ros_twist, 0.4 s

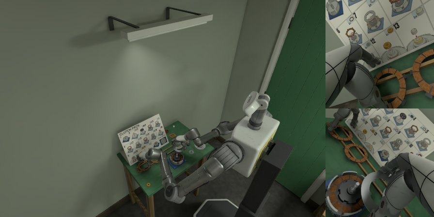R 529 63 123, -1 0 -100, 96 26 -1, 96, tips 10 -4 134, 25 108 136, 6 109 135, -11 107 131. L 672 330 51, 2 5 -100, -99 -12 -3, 104, tips 9 10 133, 25 -111 135, 7 -113 136, -11 -44 71. Camera -149 935 1377, 56 -56 -61, -71 -70 -1

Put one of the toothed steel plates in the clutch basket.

right_twist: {linear: {x: -0.043, y: 0.114, z: -0.063}, angular: {x: 0.01, y: 0.01, z: -0.03}}
right_gripper: {position: 0.081}
right_thumb: {thumb_x: 0.000, thumb_y: 0.000, thumb_z: 0.000}
right_index: {index_x: 0.000, index_y: 0.000, index_z: 0.000}
right_middle: {middle_x: 0.000, middle_y: 0.000, middle_z: 0.000}
right_ring: {ring_x: 0.000, ring_y: 0.000, ring_z: 0.000}
left_twist: {linear: {x: 0.000, y: 0.001, z: 0.000}, angular: {x: 0.00, y: 0.00, z: 0.00}}
left_gripper: {position: 0.104}
left_thumb: {thumb_x: 0.000, thumb_y: 0.000, thumb_z: 0.000}
left_index: {index_x: 0.000, index_y: 0.000, index_z: 0.000}
left_middle: {middle_x: 0.000, middle_y: 0.000, middle_z: 0.000}
left_ring: {ring_x: 0.000, ring_y: 0.000, ring_z: 0.000}
